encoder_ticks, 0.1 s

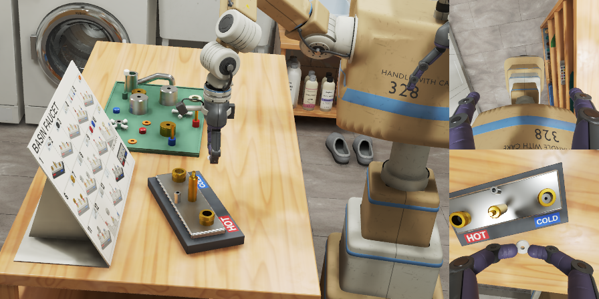R joints -25 136 7 101 -54 33 -67, 354 -489 981, 0 0 -100, -97 -24 0, 12, tips 0 -17 130, 0 12 131. L joints 165 -12 -120 81 -41 77 -70, 284 -7 1186, 0 0 -100, 0 -100 0, 126, tips 0 75 146, 0 -74 147. Torso joints 468. Base. Camera 1799 -327 1810, -87 -8 -48, -13 99 8
1762,3595,2129,3201,1435,2429,1290,12,0,-17,130,0,12,131,3922,1907,685,2969,1581,2922,1255,126,0,75,146,0,-74,147,468,0,0,2048

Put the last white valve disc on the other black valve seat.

1765,3594,2128,3204,1434,2428,1290,0,0,-13,128,0,6,128,3923,1908,687,2971,1580,2921,1256,126,0,75,146,0,-74,147,468,37,5,2048
